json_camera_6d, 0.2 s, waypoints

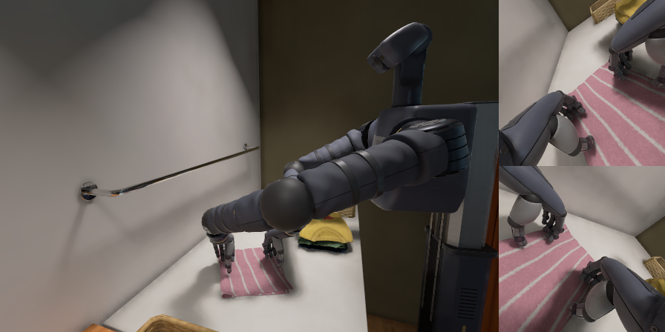R 81 315 853, -3 98 17, -47 -16 87, 46, tips 15 16 124, 21 77 125, 4 78 125, -13 78 122, -27 80 109. L -65 322 834, 8 98 18, 0 18 -98, 46, tips 15 -16 124, 21 -77 126, 4 -78 126, -12 -78 122, -27 -80 109. Base. Camera 492, -3 -98 -18
{"right": {"position": [0.081, 0.315, 0.853], "rotation": [-0.884, 0.058, -0.463, -0.466, -0.164, 0.869], "gripper": 0.046, "thumb": [0.015, 0.016, 0.124], "index": [0.021, 0.077, 0.125], "middle": [0.004, 0.078, 0.125], "ring": [-0.013, 0.078, 0.122], "little": [-0.027, 0.080, 0.109]}, "left": {"position": [-0.065, 0.322, 0.834], "rotation": [0.997, -0.077, -0.017, -0.002, 0.184, -0.983], "gripper": 0.046, "thumb": [0.015, -0.016, 0.124], "index": [0.021, -0.077, 0.126], "middle": [0.004, -0.078, 0.126], "ring": [-0.012, -0.078, 0.122], "little": [-0.027, -0.080, 0.109]}, "base": [0.000, 0.000, 0.000]}

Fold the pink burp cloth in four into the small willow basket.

{"right": {"position": [0.081, 0.326, 0.855], "rotation": [-0.885, 0.058, -0.462, -0.465, -0.161, 0.871], "gripper": 0.046, "thumb": [0.015, 0.016, 0.124], "index": [0.021, 0.077, 0.125], "middle": [0.004, 0.078, 0.125], "ring": [-0.013, 0.078, 0.122], "little": [-0.027, 0.080, 0.109]}, "left": {"position": [-0.064, 0.333, 0.836], "rotation": [0.997, -0.076, -0.016, -0.001, 0.185, -0.983], "gripper": 0.046, "thumb": [0.015, -0.017, 0.124], "index": [0.021, -0.077, 0.126], "middle": [0.004, -0.078, 0.126], "ring": [-0.012, -0.077, 0.122], "little": [-0.027, -0.080, 0.109]}, "base": [0.000, 0.000, 0.000]}
